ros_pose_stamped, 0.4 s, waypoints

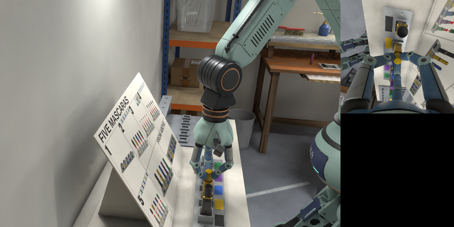R 408 278 98, 0 -1 -100, 93 -37 0, 13, tips 0 -14 146, 13 8 145, -12 7 146. Base. Camera 431 977 559, 10 -91 -41, -99 -13 4
pose: {position: {x: 0.4076, y: 0.2783, z: 0.0978}, orientation: {x: 0.826, y: 0.563, z: -0.002, w: 0.003}}
gripper: {position: 0.0127}
thumb: {thumb_x: 0.0000, thumb_y: -0.0139, thumb_z: 0.1456}
index: {index_x: 0.0132, index_y: 0.0078, index_z: 0.1455}
middle: {middle_x: -0.0119, middle_y: 0.0071, middle_z: 0.1459}
base: {forward: 0.0000, left: 0.0000, turn_left: 0.000}

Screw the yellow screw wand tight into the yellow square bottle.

pose: {position: {x: 0.4074, y: 0.2785, z: 0.0967}, orientation: {x: 0.990, y: 0.142, z: 0.001, w: 0.001}}
gripper: {position: 0.0000}
thumb: {thumb_x: 0.0000, thumb_y: -0.0019, thumb_z: 0.1395}
index: {index_x: -0.0031, index_y: -0.0010, index_z: 0.1361}
middle: {middle_x: 0.0034, middle_y: -0.0028, middle_z: 0.1367}
base: {forward: -0.0001, left: 0.0000, turn_left: 0.000}
